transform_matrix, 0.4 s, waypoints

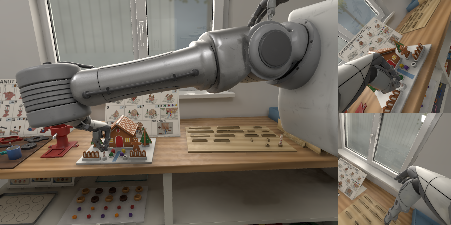R 538 -53 1395, 18 28 -94, 98 4 19, 104, tips 9 -10 133, 25 112 135, 7 113 135, -11 113 131. L 485 634 920, 15 2 -99, -76 64 -10, 0, tips 17 -41 134, 26 -54 136, 6 -56 135, -11 -46 60. Base. Camera -309 477 1281, 95 -15 -27, -16 -99 -2
right matrix: -0.093 0.980 0.175 0.538 0.960 0.041 0.279 -0.053 0.266 0.194 -0.944 1.395; gripper: 0.104; thumb: 0.009 -0.010 0.133; index: 0.025 0.112 0.135; middle: 0.007 0.113 0.135; ring: -0.011 0.113 0.131
left matrix: -0.633 -0.760 0.149 0.485 -0.767 0.642 0.017 0.634 -0.108 -0.104 -0.989 0.920; gripper: 0.000; thumb: 0.017 -0.041 0.134; index: 0.026 -0.054 0.136; middle: 0.006 -0.056 0.135; ring: -0.011 -0.046 0.060
base: 0.000 0.000 0.000

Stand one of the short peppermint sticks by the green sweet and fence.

right matrix: -0.093 0.980 0.175 0.539 0.959 0.041 0.279 -0.053 0.266 0.193 -0.944 1.395
left matrix: -0.636 -0.767 0.087 0.490 -0.772 0.633 -0.058 0.638 -0.010 -0.104 -0.995 0.913; thumb: 0.018 -0.051 0.131; index: 0.024 -0.049 0.134; middle: 0.007 -0.051 0.133; ring: -0.011 -0.046 0.061
